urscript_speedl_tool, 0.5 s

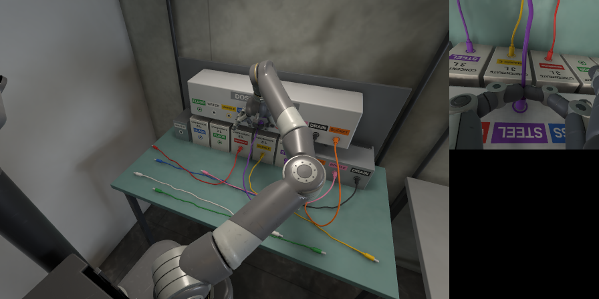R 135 590 844, 3 97 24, -94 -6 33, 0, tips 0 -13 159, 30 102 172, 0 8 161, -30 102 173. Base. Camera 1648, -1 65 76, 100 2 0

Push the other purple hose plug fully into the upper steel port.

speedl(in_tool([0.025, 0.003, -0.009, 0.00, 0.00, 0.00]), a=5)
rq_move(255)
set_thumb([0.000, 0.000, 0.000])
set_index([0.000, -0.003, 0.001])
set_middle([0.000, 0.001, 0.000])
set_ring([0.000, -0.004, 0.002])
set_base([0.002, 0.000, 0.002])
